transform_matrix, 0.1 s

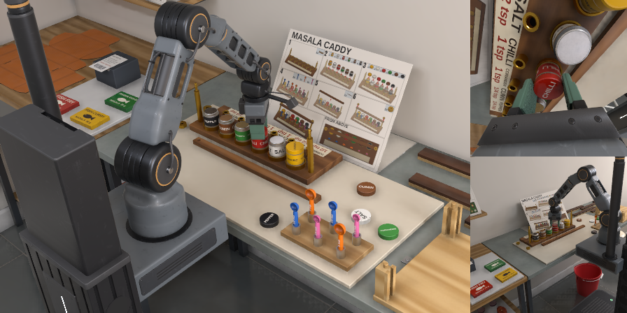R 491 77 94, 1 0 -100, -81 -58 -1, 47. Base. Camera -668 -1101 1096, 56 62 -55, 70 -71 -9
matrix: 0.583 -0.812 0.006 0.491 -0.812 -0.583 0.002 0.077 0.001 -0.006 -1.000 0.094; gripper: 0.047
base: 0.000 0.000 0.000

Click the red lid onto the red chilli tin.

matrix: 0.583 -0.813 0.005 0.490 -0.813 -0.583 0.002 0.077 0.001 -0.005 -1.000 0.086; gripper: 0.037
